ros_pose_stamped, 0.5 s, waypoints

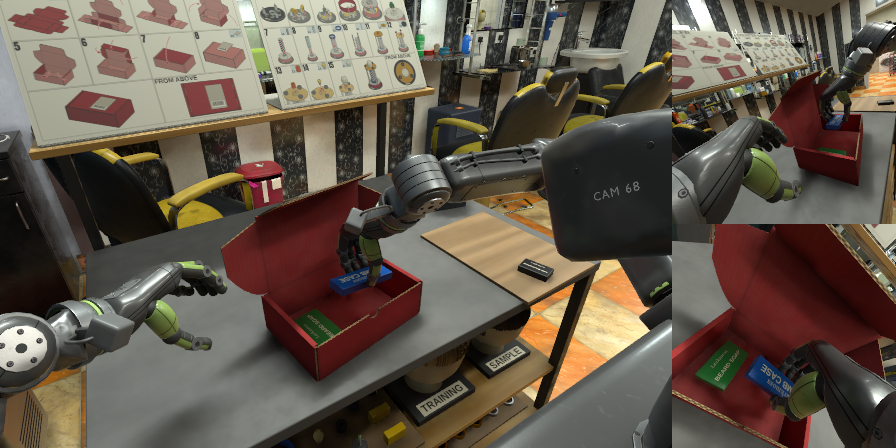R 473 -41 960, -1 0 -100, 99 17 -1, 33, tips 15 22 125, 21 70 125, 4 70 125, -13 66 121, -27 67 109. L 443 217 1013, 10 -60 -79, -74 49 -46, 60, tips 15 -9 124, 21 -84 125, 4 -84 125, -13 -85 122, -27 -83 111. Base. Camera 11 252 1366, 77 -41 -49, -49 -87 -3
right_pose: {position: {x: 0.4728, y: -0.0414, z: 0.9600}, orientation: {x: -0.644, y: -0.765, z: 0.002, w: 0.004}}
right_gripper: {position: 0.0328}
right_thumb: {thumb_x: 0.0150, thumb_y: 0.0224, thumb_z: 0.1246}
right_index: {index_x: 0.0213, index_y: 0.0700, index_z: 0.1252}
right_middle: {middle_x: 0.0040, middle_y: 0.0704, middle_z: 0.1253}
right_ring: {ring_x: -0.0126, ring_y: 0.0663, ring_z: 0.1212}
right_little: {little_x: -0.0271, little_y: 0.0668, little_z: 0.1090}
left_pose: {position: {x: 0.4431, y: 0.2173, z: 1.0131}, orientation: {x: 0.403, y: -0.857, z: 0.308, w: 0.087}}
left_gripper: {position: 0.0602}
left_thumb: {thumb_x: 0.0147, thumb_y: -0.0087, thumb_z: 0.1244}
left_index: {index_x: 0.0209, index_y: -0.0837, index_z: 0.1253}
left_middle: {middle_x: 0.0042, middle_y: -0.0840, middle_z: 0.1254}
left_ring: {ring_x: -0.0125, ring_y: -0.0852, ring_z: 0.1219}
left_little: {little_x: -0.0268, little_y: -0.0832, little_z: 0.1108}
base: {forward: 0.0000, left: 0.0000, turn_left: 0.000}

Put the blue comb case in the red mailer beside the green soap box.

right_pose: {position: {x: 0.4840, y: -0.0409, z: 0.9400}, orientation: {x: -0.649, y: -0.761, z: 0.004, w: 0.002}}
right_gripper: {position: 0.0182}
right_thumb: {thumb_x: 0.0181, thumb_y: 0.0354, thumb_z: 0.1216}
right_index: {index_x: 0.0208, index_y: 0.0627, index_z: 0.1238}
right_middle: {middle_x: 0.0041, middle_y: 0.0677, middle_z: 0.1247}
right_ring: {ring_x: -0.0124, ring_y: 0.0667, ring_z: 0.1215}
right_little: {little_x: -0.0272, little_y: 0.0666, little_z: 0.1090}
left_pose: {position: {x: 0.4428, y: 0.2168, z: 1.0135}, orientation: {x: 0.403, y: -0.858, z: 0.308, w: 0.087}}
left_gripper: {position: 0.0606}
left_thumb: {thumb_x: 0.0146, thumb_y: -0.0091, thumb_z: 0.1244}
left_index: {index_x: 0.0208, index_y: -0.0838, index_z: 0.1251}
left_middle: {middle_x: 0.0044, middle_y: -0.0843, middle_z: 0.1256}
left_ring: {ring_x: -0.0126, ring_y: -0.0851, ring_z: 0.1219}
left_little: {little_x: -0.0274, little_y: -0.0872, little_z: 0.1095}
base: {forward: -0.0001, left: 0.0000, turn_left: 0.001}
